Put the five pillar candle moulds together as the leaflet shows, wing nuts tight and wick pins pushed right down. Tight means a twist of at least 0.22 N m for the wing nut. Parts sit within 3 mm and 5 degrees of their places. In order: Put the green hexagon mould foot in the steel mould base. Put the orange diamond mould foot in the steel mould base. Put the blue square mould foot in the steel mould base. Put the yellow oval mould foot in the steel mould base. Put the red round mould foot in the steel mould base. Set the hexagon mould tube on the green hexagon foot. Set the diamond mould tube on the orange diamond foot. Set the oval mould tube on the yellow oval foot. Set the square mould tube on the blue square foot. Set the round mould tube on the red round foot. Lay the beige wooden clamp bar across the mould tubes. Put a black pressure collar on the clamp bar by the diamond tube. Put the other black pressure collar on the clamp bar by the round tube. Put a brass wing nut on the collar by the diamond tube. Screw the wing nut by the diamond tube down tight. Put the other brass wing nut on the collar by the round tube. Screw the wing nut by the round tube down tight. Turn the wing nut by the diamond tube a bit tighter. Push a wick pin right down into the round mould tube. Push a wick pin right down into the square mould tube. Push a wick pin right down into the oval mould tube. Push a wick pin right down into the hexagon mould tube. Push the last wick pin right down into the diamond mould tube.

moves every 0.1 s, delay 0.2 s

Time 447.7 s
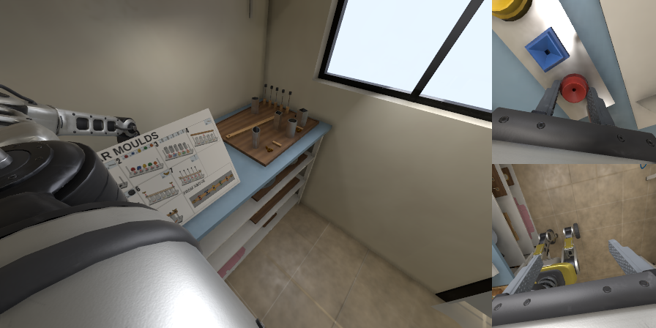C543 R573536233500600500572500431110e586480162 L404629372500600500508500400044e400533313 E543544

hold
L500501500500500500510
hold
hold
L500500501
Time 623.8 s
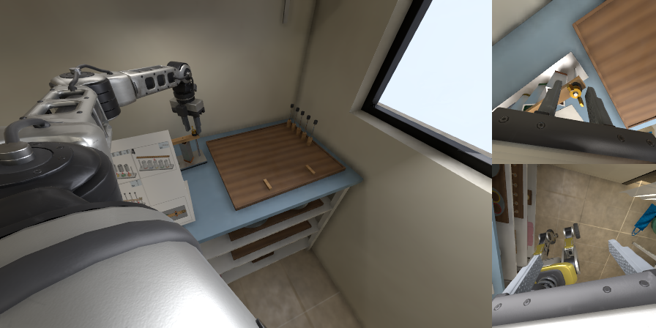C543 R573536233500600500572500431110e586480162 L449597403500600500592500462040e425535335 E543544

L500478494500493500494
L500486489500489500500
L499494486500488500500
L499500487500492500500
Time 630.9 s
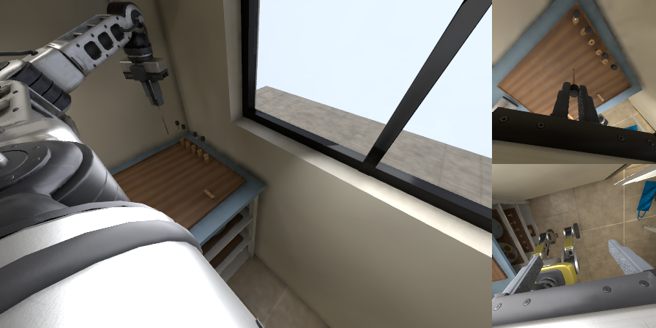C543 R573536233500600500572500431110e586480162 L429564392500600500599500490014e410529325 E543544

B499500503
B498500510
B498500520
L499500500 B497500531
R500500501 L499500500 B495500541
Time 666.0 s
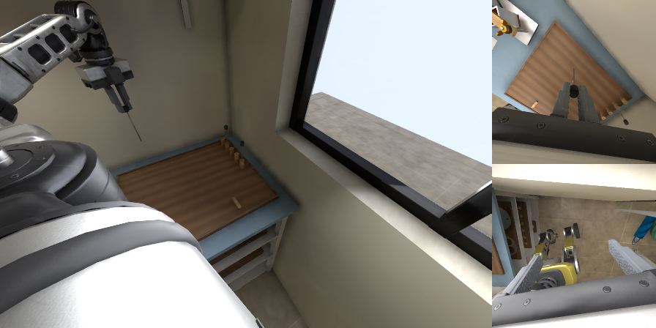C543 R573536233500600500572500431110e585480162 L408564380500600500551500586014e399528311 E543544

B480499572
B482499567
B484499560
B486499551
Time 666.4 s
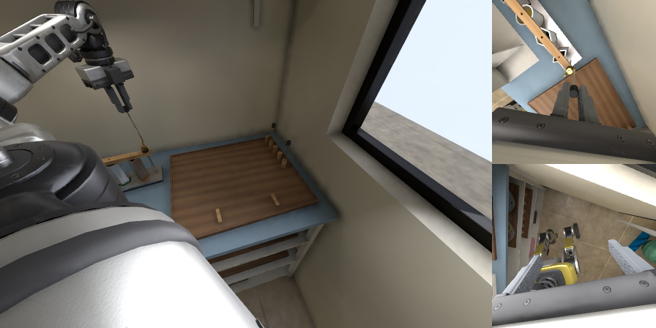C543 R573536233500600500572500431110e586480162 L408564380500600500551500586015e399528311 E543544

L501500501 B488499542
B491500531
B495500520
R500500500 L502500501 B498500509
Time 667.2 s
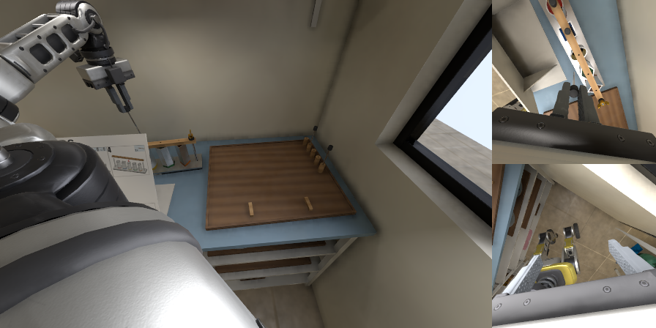C543 R573535233500600500572500431110e585480161 L409564380500600500551500586014e399528311 E543544

L494500505500503500500
L489499509500507500500
L489499510500512500500
L490500509500516500500
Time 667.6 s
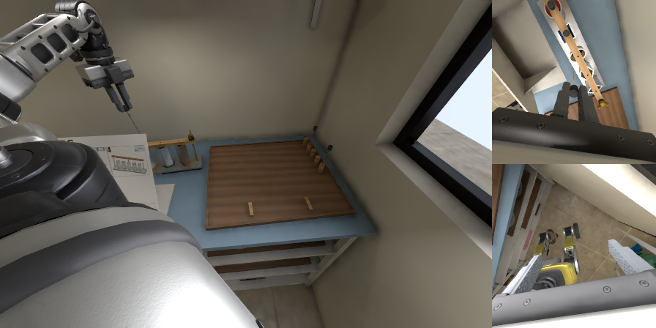C543 R573535233500600500572500431110e585480161 L406564382500600500555500583014e400528313 E543544

L491503508500518500500
L492507507500517500500
L495511504500510500500
L498513502500503500500
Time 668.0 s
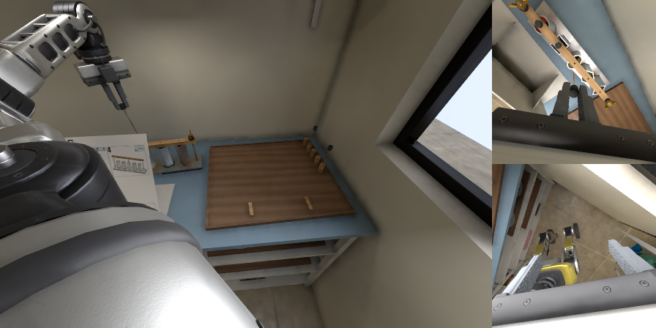C543 R573535233500600500572500431110e585480161 L403565386500600499574500567014e402528316 E543544

L500509500
hold
hold
hold
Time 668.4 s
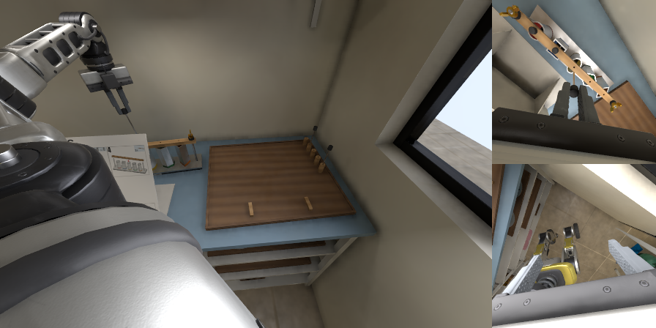C543 R573535233500600500572500431110e585480161 L402569386500600499576500565014e402528316 E543544

hold
hold
L500500501
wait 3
L499502501502500504500
L498504501504500507500
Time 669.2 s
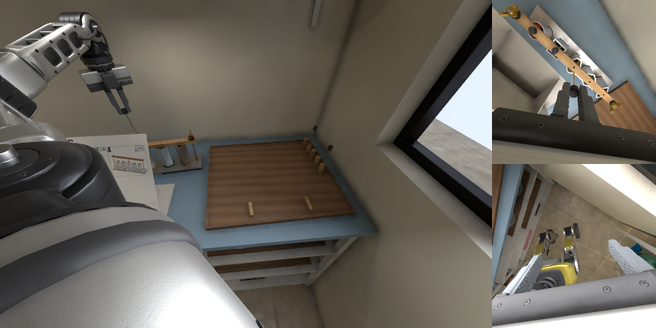C543 R573535233500600500572500431110e585480161 L402569386500600499576500565014e402528316 E543544

L499506501
L500506501502500501500
L500505500
hold
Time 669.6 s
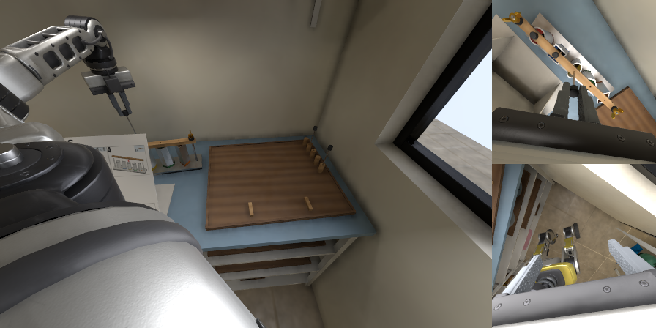C543 R573535233500600500572500431110e585480161 L402571387494600504576502565014e401528314 E543544

hold
hold
L500511500
L500523500
L500531500
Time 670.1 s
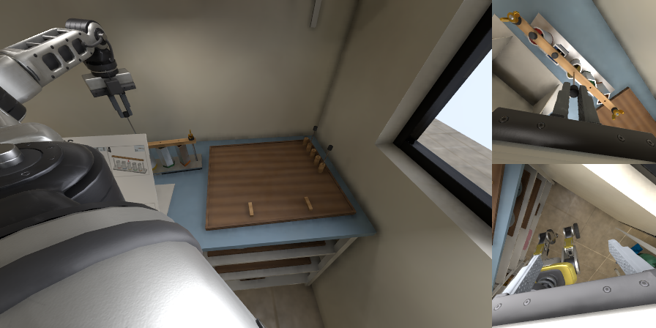C543 R573535233500600500572500431110e585480161 L402572387494600504576502565014e400528313 E543544

L500534500
L500535501
L500533500e500505502
L499526500
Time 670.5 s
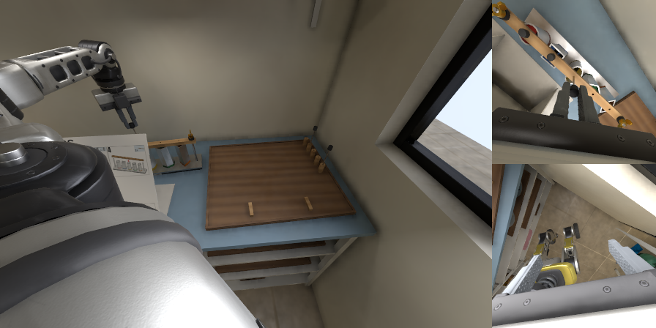C543 R573535233500600500572500431110e585480161 L402586387494600504576502565014e400528313 E543544

L500519501
L500515500
L499513500
L499510500
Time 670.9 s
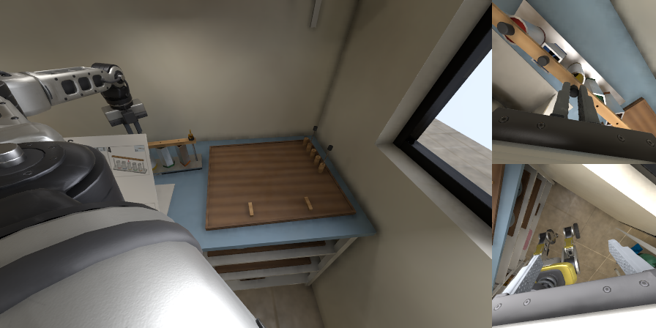C543 R573536233500600500572500431110e585480162 L402597387494600504576502565014e401529314 E543544

hold
hold
L498497500
L498484500
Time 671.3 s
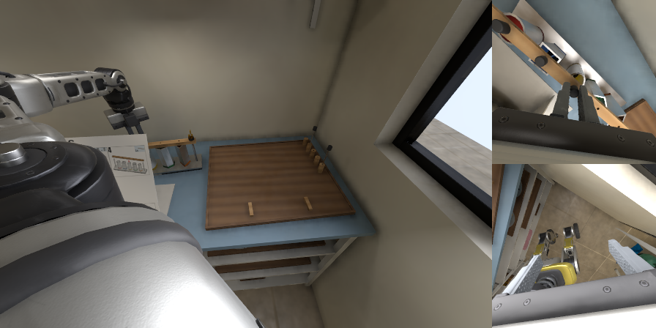C543 R573536233500600500572500431110e585480162 L402598387494600505576501565014e400529315 E543544

L499465501
L499451499
L499451499499501500500
L499458500
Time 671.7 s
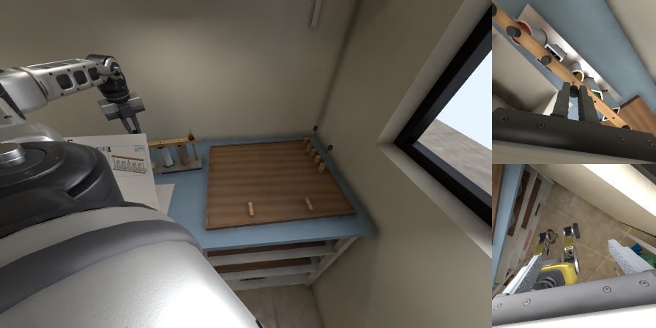C543 R573535233500600500572500431110e585480162 L402584387494600504576502565015e400528313 E543544

L500469500499500500500
L500479500
L500489500
hold
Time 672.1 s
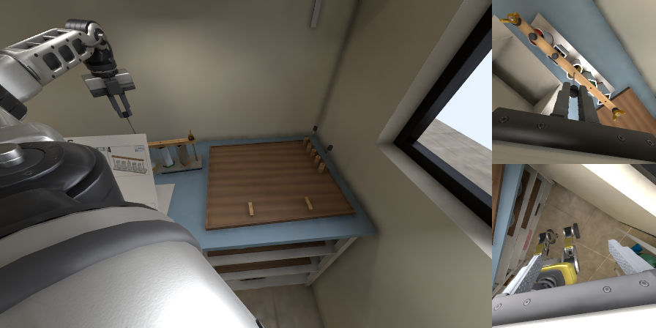C543 R573536233500600500572500431110e585480162 L401570387494600503576502565014e401527314 E543544

hold
L501502500501500501500
L502504500503500502500e496503496
L501506500
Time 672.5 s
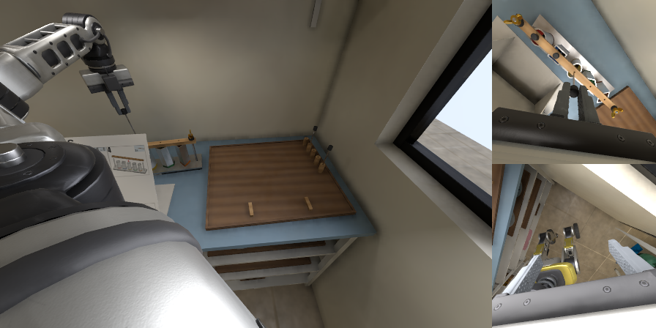C543 R573536233500600500572500431110e585480161 L401570387494600504576502565014e401527314 E543544

L501506500
hold
hold
hold
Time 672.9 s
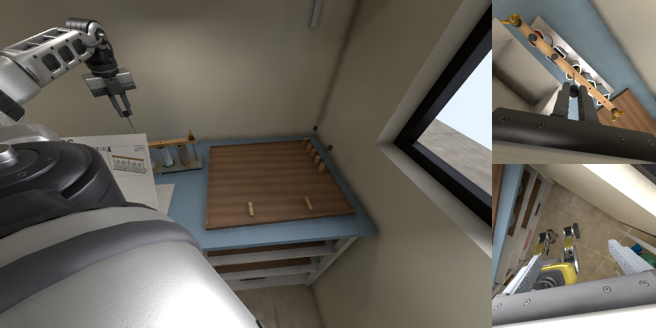C543 R573535233500600500572500431110e585480161 L402572387493600506576502565014e400528313 E543544

L500511500
L500523500
L499531500
L499535500
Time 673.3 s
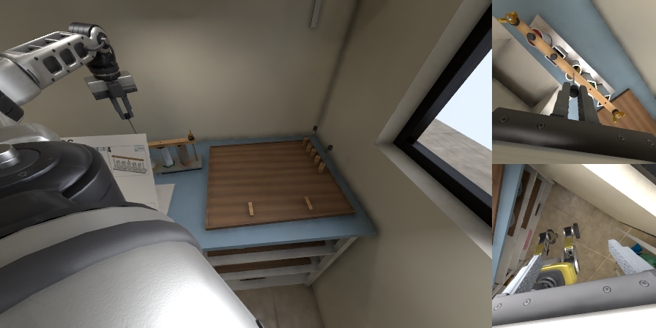C543 R573535233500600500572500431110e585480161 L402576387492600506576502565014e400528312 E543544

L500535500
L500533500
L500526500
L500519500
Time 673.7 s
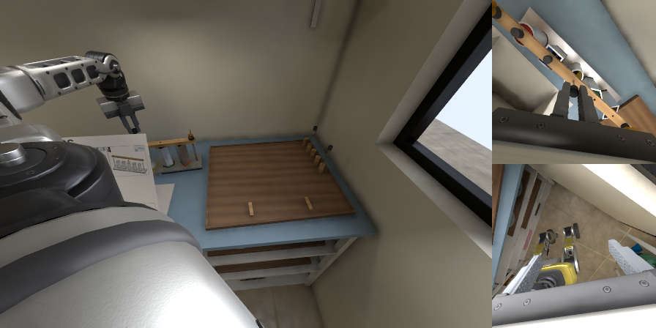C543 R573535233500600500572500431110e585480161 L402592387493600506576502565014e400528312 E543544

L500515500501500501500
L499513500
L499510500
hold
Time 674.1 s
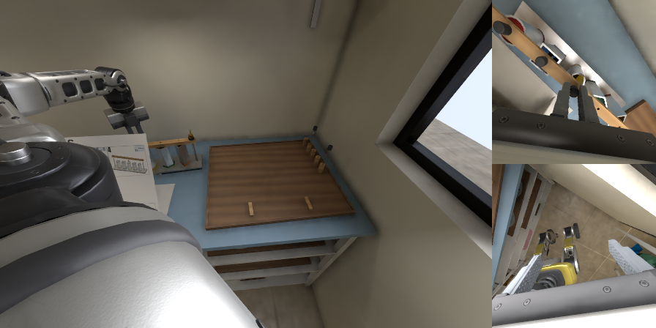C543 R573536233500600500572500431110e585480162 L402597387492599507576502565014e400528314 E543544

hold
L499497500
L499484500498500500500e498503498
L499465500
L499452499499500500500
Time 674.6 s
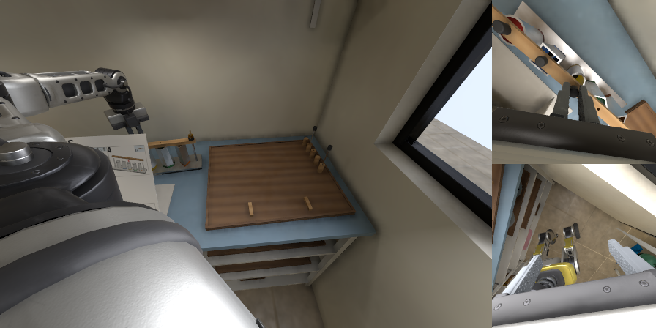C543 R573535232500600500572500431110e586480161 L402596387492599506576502565014e400529312 E543544

L499451499
L499457500
L499469500499500500500
L500480500
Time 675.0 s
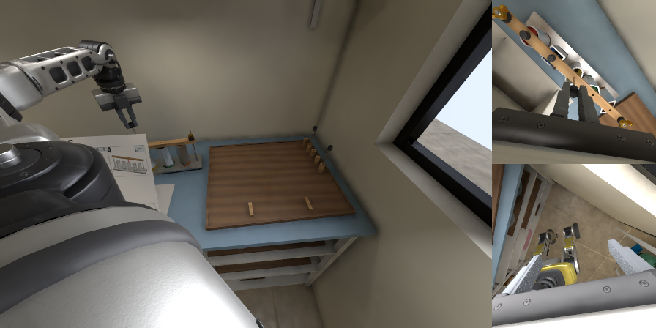C543 R573536233500600500572500431110e585480162 L401577387492600506576502565015e400528312 E543544

L500490500
hold
L500500500
hold
